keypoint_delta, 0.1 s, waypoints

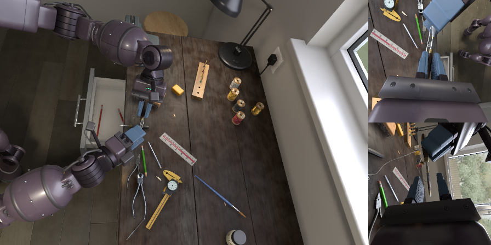R 45 734 382, 69 0 72, 0 -100 0, 32. L 55 721 460, -8 85 -53, -99 0 15, 11. Camera 1639, 21 83 51, 97 -25 0

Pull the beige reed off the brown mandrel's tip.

R500498499499496501500510500 L500500500511499497489499501
